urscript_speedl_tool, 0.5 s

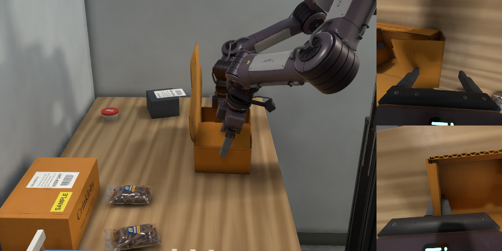R 118 689 1463, 0 100 0, -10 0 -99, 9. L 93 592 1170, -24 94 22, -10 20 -97, 100. Base. Camera 1501, -1 42 91, 100 2 0

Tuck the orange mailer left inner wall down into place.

speedl(in_tool([0.000, -0.001, 0.000, 0.00, 0.00, 0.00]), a=5) # right
rq_move(236) # right
speedl(in_tool([0.013, -0.092, 0.049, 0.00, 0.00, -0.01]), a=5) # left
rq_move(81) # left
set_base([0.000, 0.000, 0.000])
